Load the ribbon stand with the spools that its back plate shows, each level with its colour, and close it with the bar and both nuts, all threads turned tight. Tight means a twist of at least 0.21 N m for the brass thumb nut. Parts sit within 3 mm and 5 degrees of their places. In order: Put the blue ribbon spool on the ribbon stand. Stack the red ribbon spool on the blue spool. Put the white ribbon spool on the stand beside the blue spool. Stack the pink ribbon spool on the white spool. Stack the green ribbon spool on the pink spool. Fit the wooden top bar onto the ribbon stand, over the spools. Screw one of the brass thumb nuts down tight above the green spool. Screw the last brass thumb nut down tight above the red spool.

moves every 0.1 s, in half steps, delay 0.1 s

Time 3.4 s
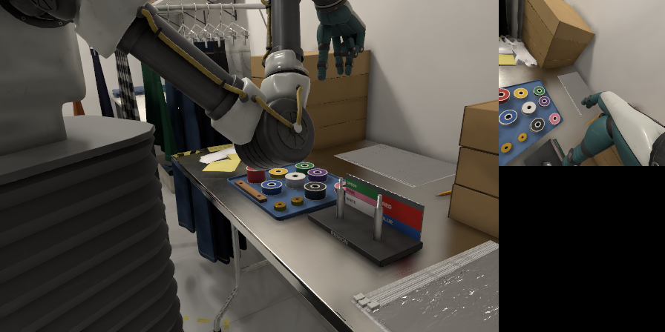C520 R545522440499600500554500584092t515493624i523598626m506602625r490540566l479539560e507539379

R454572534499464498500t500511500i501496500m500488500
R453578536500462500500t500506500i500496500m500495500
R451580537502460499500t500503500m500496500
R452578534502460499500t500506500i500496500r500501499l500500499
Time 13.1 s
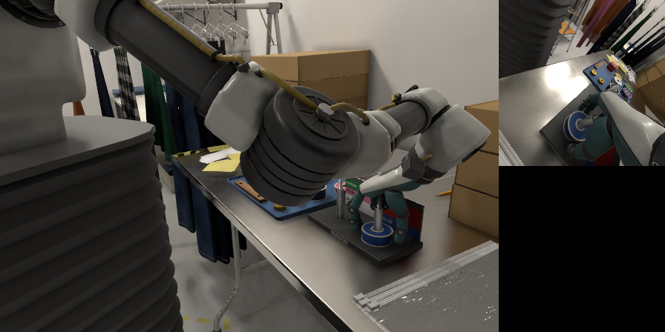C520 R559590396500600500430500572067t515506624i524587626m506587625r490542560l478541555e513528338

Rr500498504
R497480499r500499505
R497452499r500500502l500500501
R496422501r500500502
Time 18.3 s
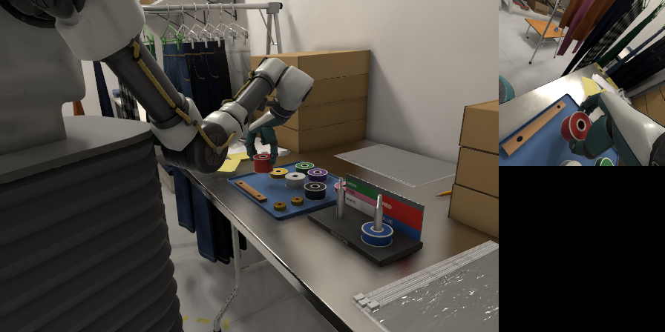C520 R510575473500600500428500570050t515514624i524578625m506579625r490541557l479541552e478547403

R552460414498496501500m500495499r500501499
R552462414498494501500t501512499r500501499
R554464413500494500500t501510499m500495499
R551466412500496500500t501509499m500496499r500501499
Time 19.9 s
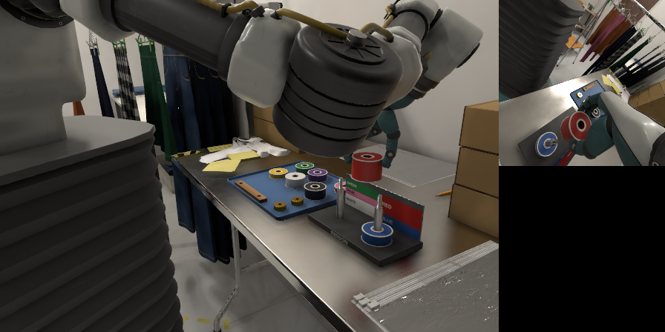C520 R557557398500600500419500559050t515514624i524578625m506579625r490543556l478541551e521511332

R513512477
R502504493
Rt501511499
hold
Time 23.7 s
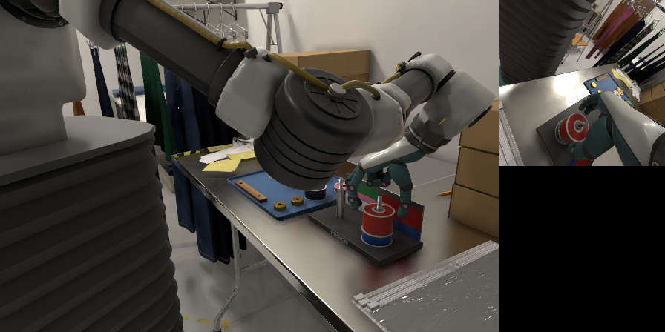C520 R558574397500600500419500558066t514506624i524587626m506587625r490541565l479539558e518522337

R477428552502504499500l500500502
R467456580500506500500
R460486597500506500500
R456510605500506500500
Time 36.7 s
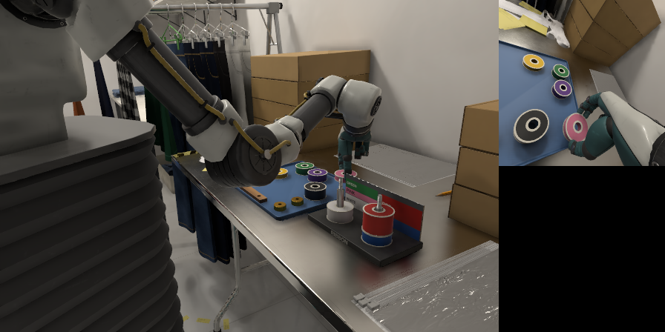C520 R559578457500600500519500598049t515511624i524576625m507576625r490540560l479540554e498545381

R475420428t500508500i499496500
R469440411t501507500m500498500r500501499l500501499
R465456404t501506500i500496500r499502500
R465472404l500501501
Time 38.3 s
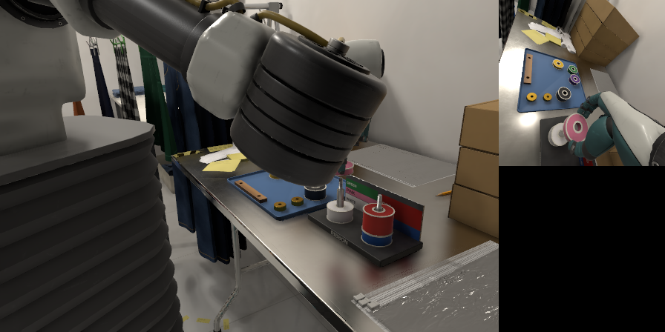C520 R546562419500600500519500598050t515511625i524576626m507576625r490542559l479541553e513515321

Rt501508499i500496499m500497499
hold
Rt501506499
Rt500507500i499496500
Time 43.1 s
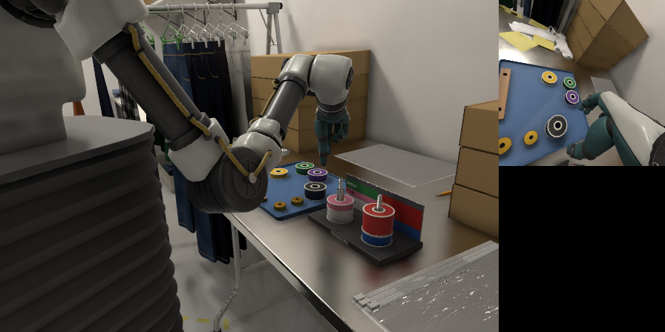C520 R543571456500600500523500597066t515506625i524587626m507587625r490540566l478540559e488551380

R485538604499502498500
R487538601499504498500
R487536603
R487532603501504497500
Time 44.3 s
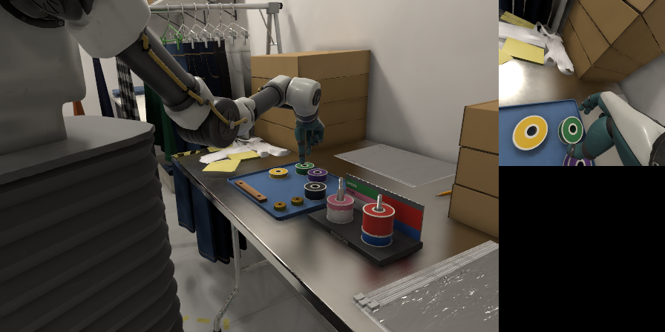C520 R539584498500600500527500596066t515506625i524587626m507587625r490540566l478540559e481536416

hold
hold
R497496499
hold
R497496497
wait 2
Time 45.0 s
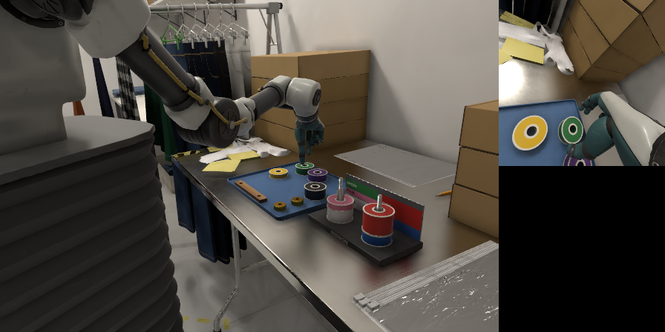C520 R539584498500600500527500596066t515506625i524587626m507587625r490540566l478540559e481537416

R499510496
R501526496
R501534496
R499532498t500505500i500496500m500495500
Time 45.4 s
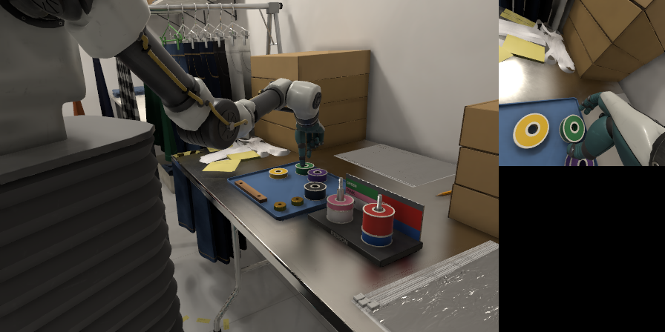C520 R539588497500600500527500596066t515506625i524587626m507587625r490540566l478540559e481537415

R497522499t500510500i500491500
R497510499m500495500
R497502499t500503500m500495500
Rt500499500i500500499m500499500
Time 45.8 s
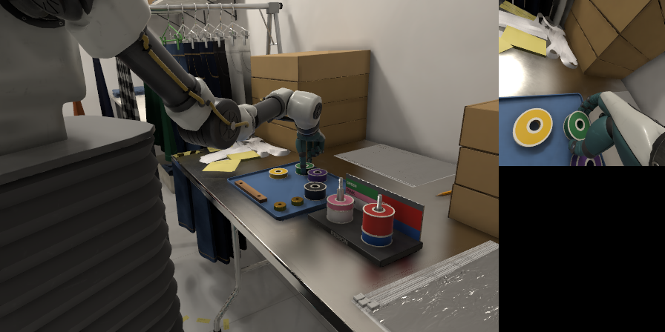C520 R539593497500600500527500596053t515513625i524580626m507582625r490540566l478540559e481537415

Rt500506499i499496499m500498499r500500499
Rt501513498i499494499m500495499r500500497l501500498
Rt501517497i499492499m499493498
Rt501515498r500500497l501500497
Rt501516498i499489499m500491499r500500497
Rt501515498m500492499r500500497l500500498
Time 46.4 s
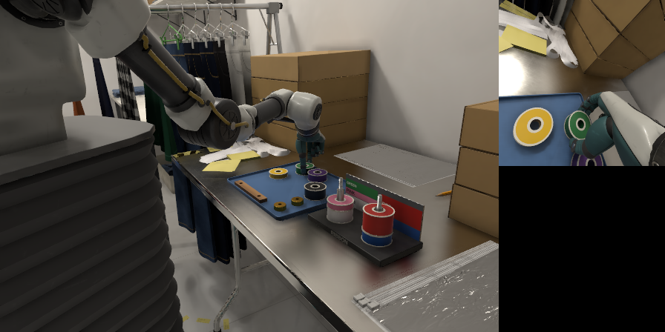C520 R539593497500600500527500596049t515515624i523579625m506579625r490540562l479540556e481537415

R498492501t500513498i500491499m500493499r500500497l500500498
R498472501t500512499i500493500m500494499r500500497l500500498
R498446501t500511499m500495499l500501498
R496420499t501510499i499494499m500496499r500501498l500501498
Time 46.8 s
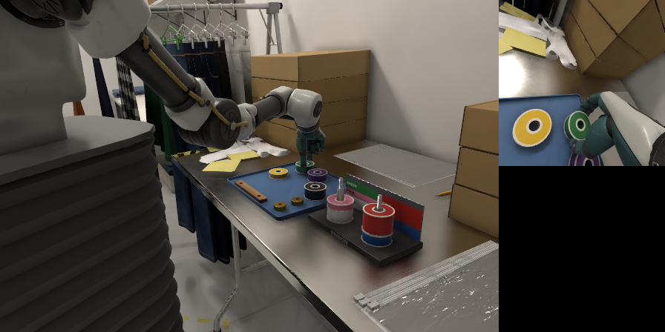C520 R539586497500600500527500596050t515514624i524579626m506579625r491540559l479540553e481537415

R496406499t501509499i499495499l500501498
R497398499t501508499m500497499r499501499
R498400501r499501499l500501499
R498418501500500500500t501510499
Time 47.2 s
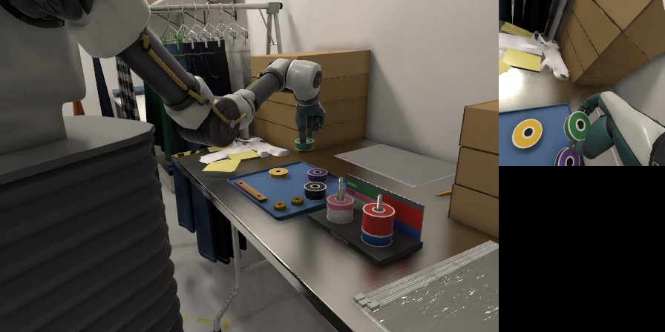C520 R539568497500600500527500596050t515513624i524579625m506579625r490541557l478541552e481535417

R498438501t501512499i499494500m500496500r500501499
R497466499t501513499m500495500r500501499
Rm500495499
Rt501511499r500501499
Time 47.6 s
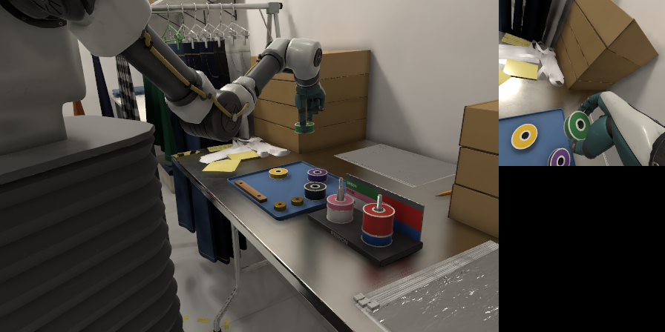C520 R539560497500600500527500596050t515514624i523579626m506579625r490542556l478542551e482534418

Rt501510499
Rt501508499i500494499m500496499
B495505503
Rt500508499i500495499 B487514508
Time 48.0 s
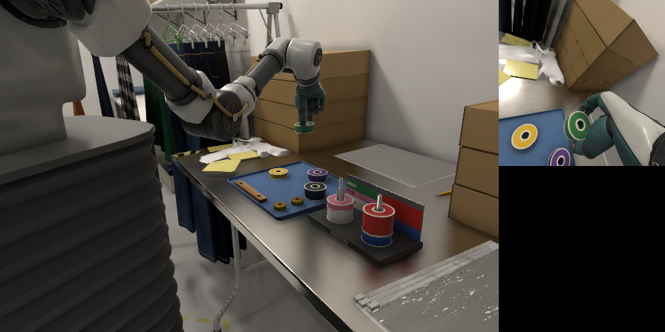C520 R539561497500600500527500596050t515514624i524578625m506579625r490543556l478542551e481534418

Rt500510499 B478523513
B471530518
Rt501511499i499495500 B465536521
B463538522
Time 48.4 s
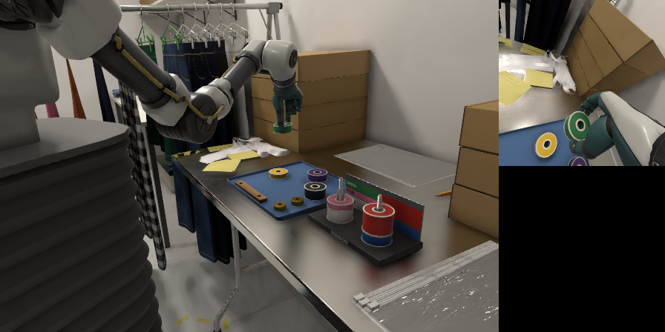C520 R516560501500600500522500598050t515514624i524579625m506579625r490543556l478542551e462534419

Ri499494500 B464537522
B467534521
B473528517
B481520512
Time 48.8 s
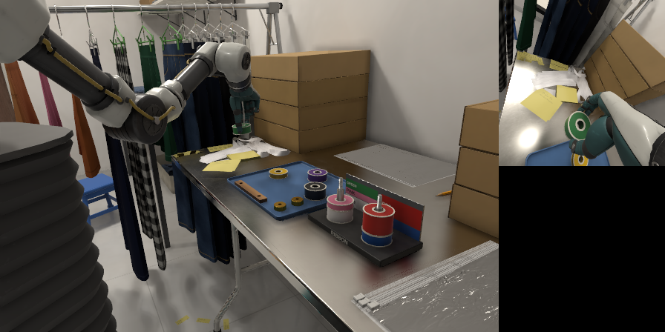C520 R488560504500600500516500599050t515514624i524579626m506579625r490543556l478542551e441533419

B489512507
Rt501509499i499495499
hold
hold
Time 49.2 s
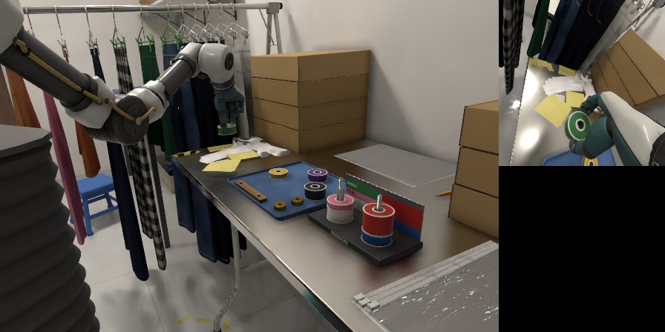C520 R483561504500600500515500599050t515514624i523579625m506579625r490543556l478542551e437533419

Rt501511499
Ri500494499
Rm500495499
hold
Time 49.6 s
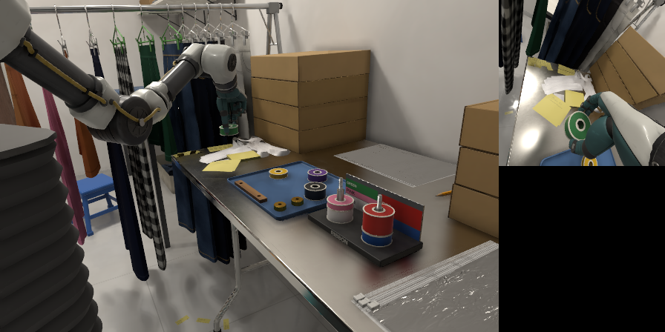C520 R484561504500600500515500599050t515514624i524579625m506579625r490543556l478542551e437534419

Ri499494500
Rm500496499
hold
R501496496
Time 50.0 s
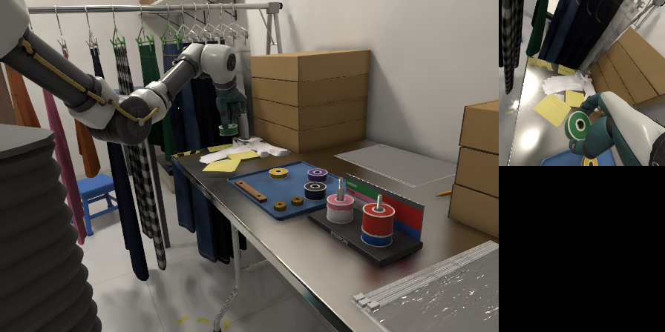C520 R484561504500600500515500599050t515514624i524579626m506579625r490543556l478542551e437534419

R513496477
R531498452
R549500429
R559502418500502500500t501510499
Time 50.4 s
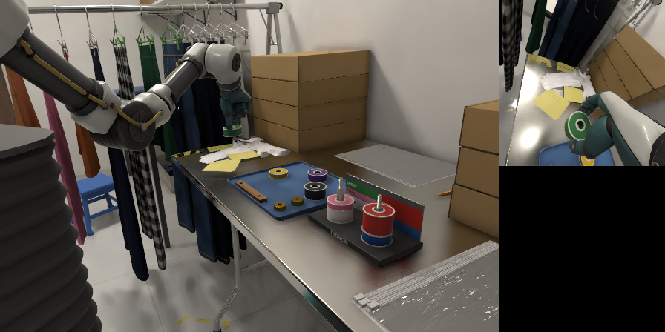C520 R490561496500600500515500599050t515514624i524579626m506579625r490543556l478542551e441537413

R562500412
R563500410
R562498412
R563498414
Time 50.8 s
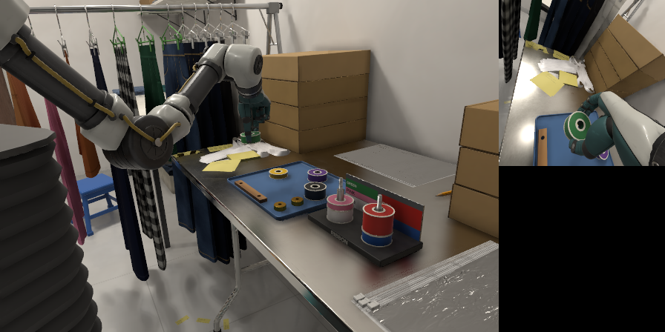C520 R504562477500600500516500599050t515514624i524579626m506579625r490543556l478542551e453542397

R564500412500502500500
R562500412
R562500412
R564498412
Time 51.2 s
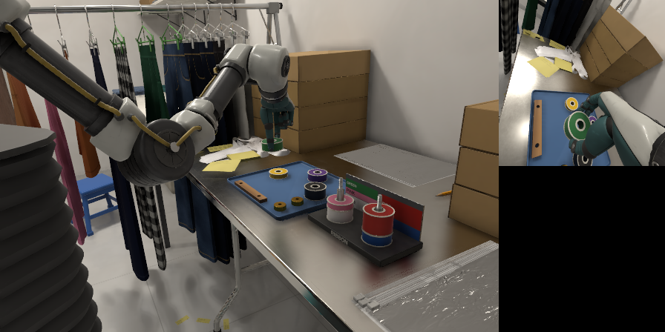C520 R519563456500600500517500599050t515514624i524579626m506579625r490543556l478542551e466540377

R562498412500502500500
R562498412
R562500412
R564500412
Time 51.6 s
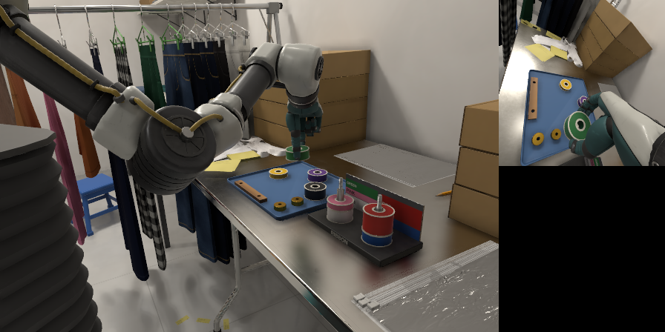C520 R531563440500600500518500598050t515514624i524579626m506579625r490543556l478542551e477532358

R562498412500502500500
R561496415
R552496426
R538496443
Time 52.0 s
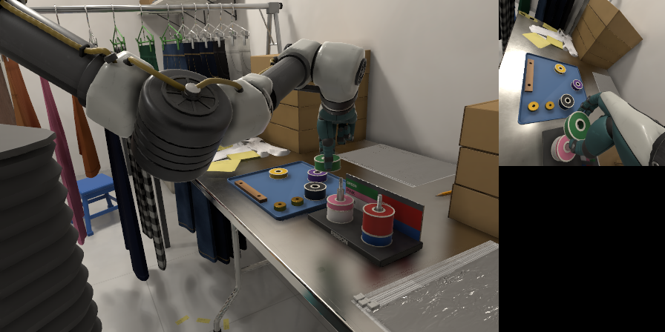C520 R544563423500600500518500598050t515514624i524579626m506579625r490543556l478542551e483520344

R519496468
R505496490
hold
hold
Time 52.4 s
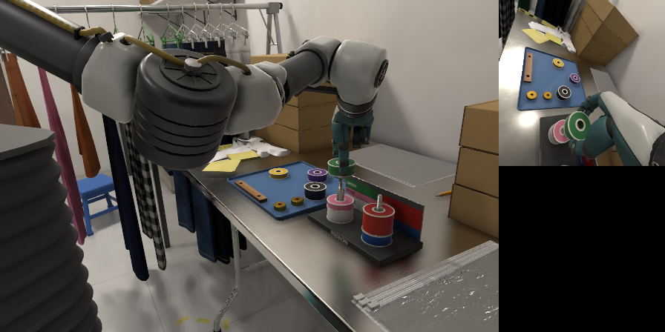C520 R547563419500600500518500598050t515514624i524579626m506579625r490543556l478542551e484517342

hold
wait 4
R496498501
hold
hold
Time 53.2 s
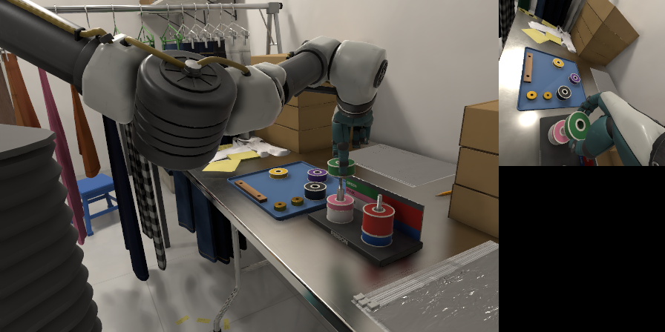C520 R547563419500600500518500598050t515514624i524579626m506579625r490543556l478542551e484518342

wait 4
R496510499
R496528501
R496546501
R498552501
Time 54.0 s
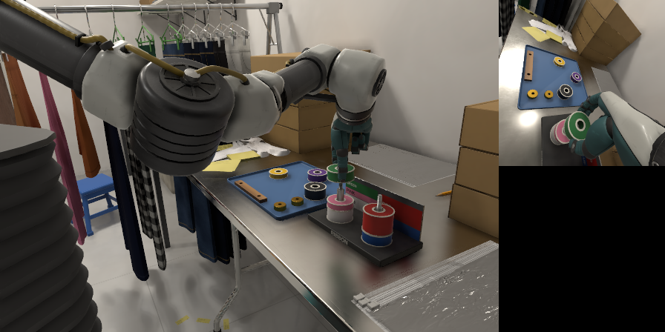C520 R547569419500600500518500598050t515514624i524579626m506579625r490543556l478542551e483521344

R498548501
R498538501
R498524501
R497510499
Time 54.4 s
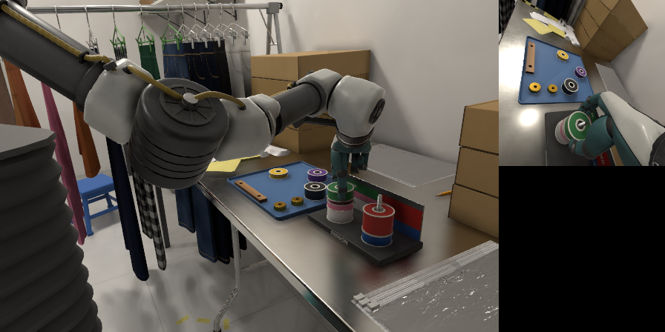C520 R547578419500600500518500598050t515514624i523579626m506579625r490543556l478542551e480525347

hold
R497498499
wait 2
Rt500507500i499496500m501498500
Rt500502500i500499500m500499500
Rt500499500i500501500m500501500
Rt500497500i500503500m500503500
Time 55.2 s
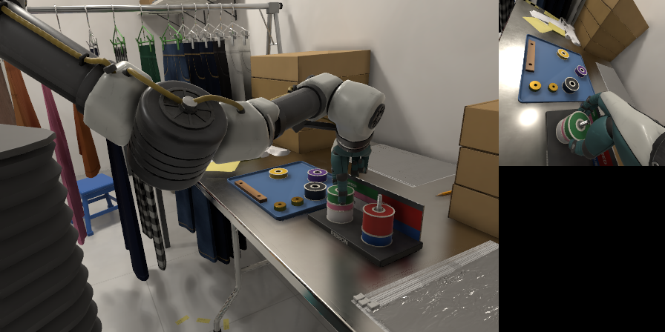C520 R547579419500600500518500598053t515512624i524580626m506580625r490543556l478542551e480526347

Rt500495500i500505500m500505500
Rt500493500i500508500m500507500r500498504l501498502
Rt500496500i500506500r500499504l500499503
Ri500503500r500498507l500498505
hold
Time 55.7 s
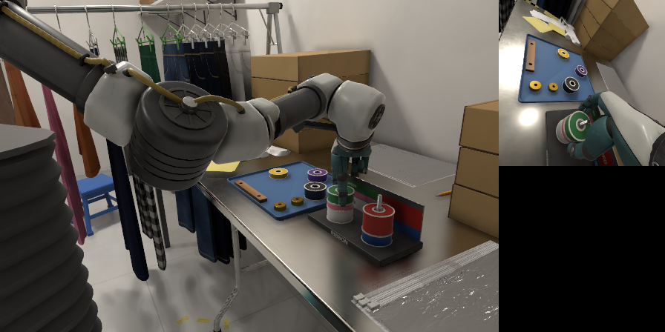C520 R547579419500600500518500598066t515506625i524587626m506587625r490541559l478540554e480526347

Rr500499505l500500502
R496490499r500500502l501500502
R496468499r500500502
R493446504500504500500l500500502
